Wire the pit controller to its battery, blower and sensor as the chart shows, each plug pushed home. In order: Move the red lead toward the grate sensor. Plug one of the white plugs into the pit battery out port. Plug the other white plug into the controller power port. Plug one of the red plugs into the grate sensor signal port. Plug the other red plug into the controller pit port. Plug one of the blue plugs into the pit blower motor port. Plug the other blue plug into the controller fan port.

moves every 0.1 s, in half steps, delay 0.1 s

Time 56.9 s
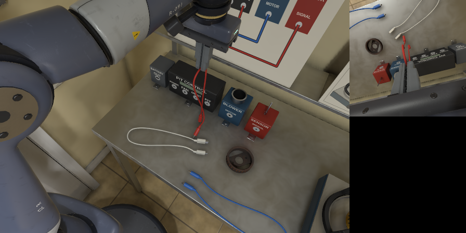C558 R515594339500600500418501558003e455539280

hold
hold
hold
hold
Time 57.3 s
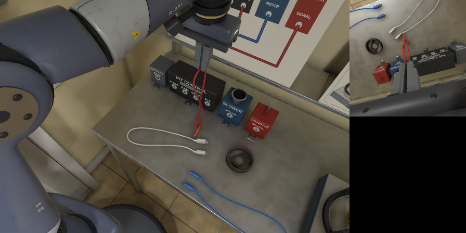C558 R515594339500600500418501558003e455539280

hold
hold
hold
hold
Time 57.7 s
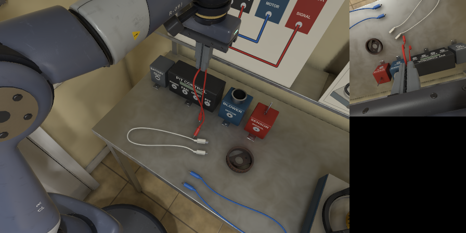C558 R515594339500600500418501558003e455539280

hold
hold
hold
hold
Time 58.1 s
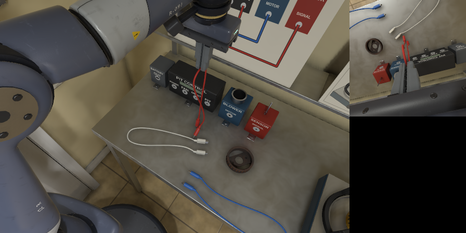C558 R515594339500600500418501558003e455539280

hold
hold
hold
hold
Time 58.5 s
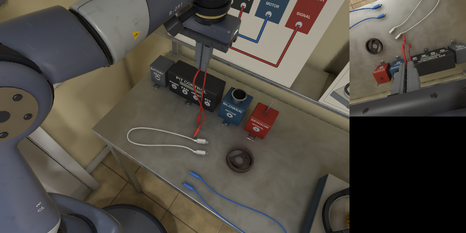C558 R515594339500600500418501558003e455539280

hold
hold
hold
hold
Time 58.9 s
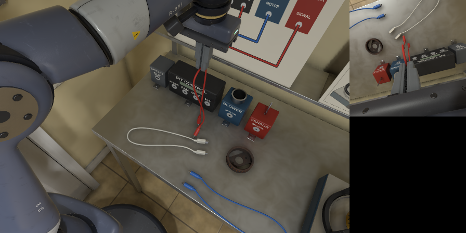C558 R515594339500600500418501558003e455539280

hold
hold
hold
hold
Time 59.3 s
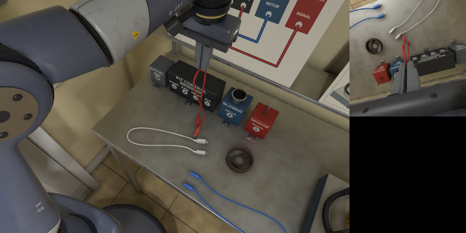C558 R515594339500600500418501558003e455539280

hold
hold
hold
hold
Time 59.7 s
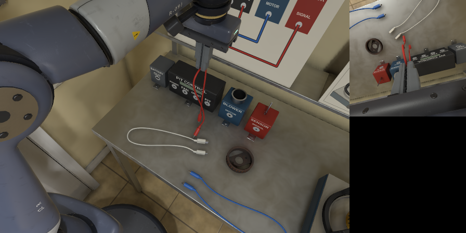C558 R515594339500600500418501558003e455539280

hold
hold
hold
hold
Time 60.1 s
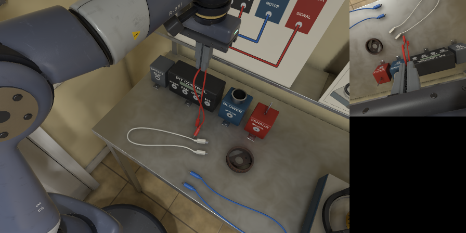C558 R515594339500600500418501558003e455539280

hold
hold
hold
hold
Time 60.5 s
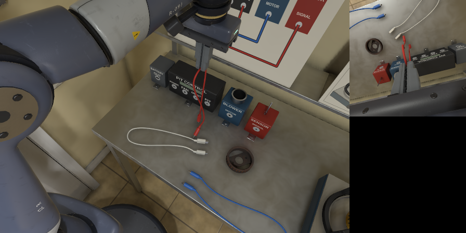C558 R515594339500600500418501558003e455539280

hold
hold
hold
hold
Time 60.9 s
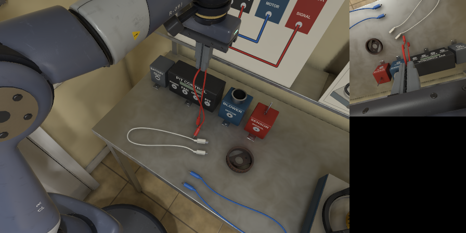C558 R515594339500600500418501558003e455539280

hold
hold
hold
hold
